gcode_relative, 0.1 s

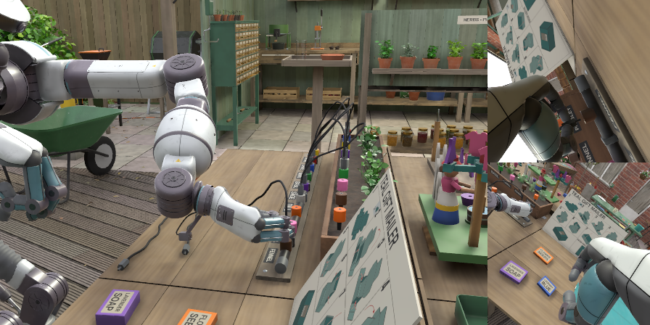R 599 -497 236, 0 0 -100, 98 17 0, 9, tips 24 37 133, 26 79 135, 9 54 93. L 919 -88 85, 78 59 -20, -61 80 1, 0, tips 25 -44 133, 27 -70 136, 9 -56 79. Base. Camera 1051 -1026 499, -23 93 -28, 97 23 -1

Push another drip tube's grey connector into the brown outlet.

T1 G91 G1 X0.0 Y0.0 Z0.0 A0.0 B0.0 C0.0 S9.9
